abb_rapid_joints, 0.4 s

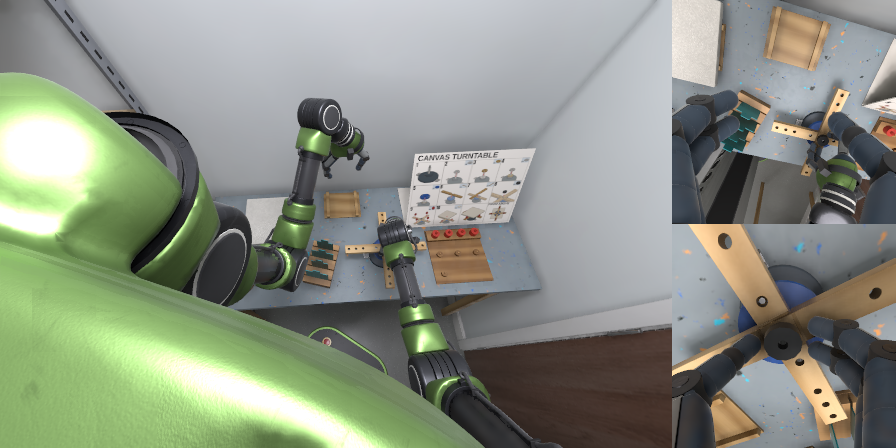R joints -40 12 74 -22 -51 -144, 500 84 90, 0 0 -100, -98 -21 0, 38, tips 0 -28 145, 12 28 146, -12 27 147. L joints 14 12 117 31 -101 132, 537 292 334, 5 9 -99, 71 -71 -2, 74, tips 0 46 145, 12 -45 147, -12 -45 147. Torso joints 843. Base. Camera 88 36 979, 39 25 -89, 53 -85 0
T_ROB_R: MoveAbsJ [-39.6,11.8,74.4,-22.2,-51.5,-144.0], vmax, fine, tool0;
T_ROB_R: g_MoveTo 38.5;
T_ROB_R: Set_thumb [0.0,-28.1,145.3];
T_ROB_R: Set_index [11.5,27.6,146.1];
T_ROB_R: Set_middle [-11.5,27.4,146.8];
T_ROB_L: MoveAbsJ [14.4,11.9,116.7,30.6,-100.8,131.8], vmax, fine, tool0;
T_ROB_L: g_MoveTo 73.7;
T_ROB_L: Set_thumb [0.0,45.9,145.5];
T_ROB_L: Set_index [11.5,-45.0,147.0];
T_ROB_L: Set_middle [-11.5,-45.0,147.0];
Set_torso [842.6];
Set_base [0.0,0.0,0.0];

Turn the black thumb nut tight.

T_ROB_R: MoveAbsJ [-39.7,11.6,74.5,-22.6,-51.2,-143.8], vmax, fine, tool0;
T_ROB_R: g_MoveTo 30.8;
T_ROB_R: Set_thumb [0.0,-24.1,146.2];
T_ROB_R: Set_index [11.5,23.6,147.1];
T_ROB_R: Set_middle [-11.5,22.4,146.8];
T_ROB_L: g_MoveTo 73.9;
T_ROB_L: Set_thumb [0.0,45.8,145.9];
T_ROB_L: Set_index [11.5,-45.3,147.0];
T_ROB_L: Set_middle [-11.5,-45.3,147.0];
Set_base [0.1,0.0,0.0];
